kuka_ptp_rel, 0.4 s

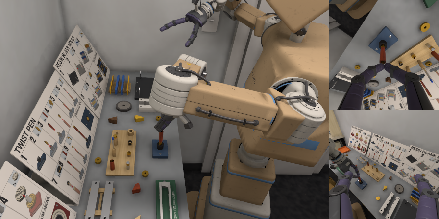R joints 82 57 -42 137 -66 -3 -152, 400 -139 382, 55 70 -45, 80 -60 4, 126, tips 0 -74 146, 0 74 147. L joints 102 18 -105 122 -69 -17 75, 373 102 125, 32 -17 -93, 46 89 0, 0, tips 0 8 147, 0 -7 147. Torso joints 581. Base. Camera 231 809 784, 15 -77 -62, -97 -25 7

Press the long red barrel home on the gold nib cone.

R: PTP_REL {A1 0.01, A2 -0.06, A3 -0.03, A4 -0.07, A5 -0.02, A6 -0.02, A7 -0.04}
L: PTP_REL {A1 -1.93, A2 -0.16, A3 -1.00, A4 -0.87, A5 0.81, A6 -2.05, A7 -1.11}
L: SET_thumb({thumb_x 0.0, thumb_y -6.9, thumb_z -2.1})
L: SET_index({index_x 0.0, index_y 10.0, index_z -4.4})
